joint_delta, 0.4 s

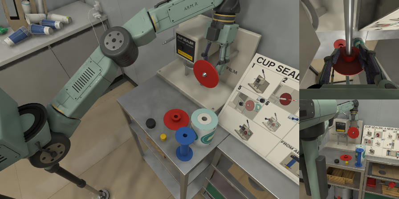R joints -12 116 104 37 -132 -115 150, 808 -112 1027, -31 -13 -94, 3 -99 12, 54. Torso joints 597. Base. Camera 390 -412 1446, 30 59 -75, 81 -58 -13

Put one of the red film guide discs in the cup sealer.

R396535420681540615427500 B500500500
